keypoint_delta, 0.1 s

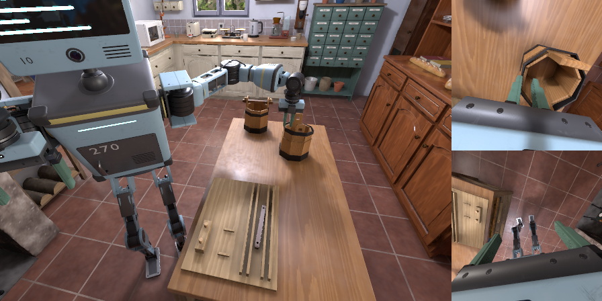R -401 325 301, 0 100 0, -94 0 -34, 110. L 297 536 914, -1 100 0, 99 1 -17, 20. Base. Camera 1510, -1 61 80, 100 2 0

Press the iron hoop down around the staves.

R504500500499500501499499500 L502522498495499502504499500 B500500500
